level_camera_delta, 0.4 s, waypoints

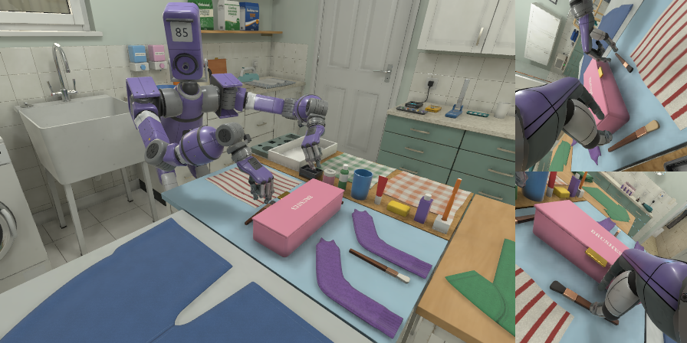R 24 484 782, 3 100 -2, 81 -3 -58, 13, tips 15 27 125, 15 66 125, 6 44 74, -10 40 66. L 218 437 933, 32 89 -33, 57 10 82, 12, tips 15 -27 125, 15 -66 125, 6 -44 74, -10 -40 66. Base. Camera 542, 1 45 89, 100 -3 0

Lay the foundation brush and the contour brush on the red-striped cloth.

R499507499500500500499t500499500i500500500m500500499r500500499 L521537489499518492500t500500499i500500500m500500500r500500500 B500500500
